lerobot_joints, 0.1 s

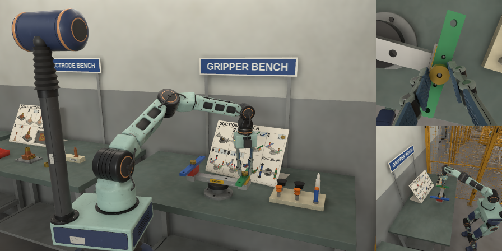R joints 14 62 -59 67 53 76 94, 502 -419 987, 3 0 -100, 29 -96 1, 31. Torso joints 404. Base. Camera -952 -464 1581, 95 20 -25, 20 -98 -3
{"j1.pos": 14.1, "j2.pos": 62.4, "j3.pos": -58.9, "j4.pos": 66.8, "j5.pos": 53.1, "j6.pos": 75.7, "j7.pos": 94.2, "grip.pos": 23, "t1.pos": 404.0, "forward.pos": 0.0, "left.pos": 0.0, "turn_left.pos": 0.0}

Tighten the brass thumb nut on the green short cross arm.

{"j1.pos": 12.6, "j2.pos": 63.9, "j3.pos": -62.9, "j4.pos": 67.5, "j5.pos": 56.5, "j6.pos": 77.1, "j7.pos": 116.1, "grip.pos": 14, "t1.pos": 402.1, "forward.pos": 0.0, "left.pos": 0.0, "turn_left.pos": 0.0}
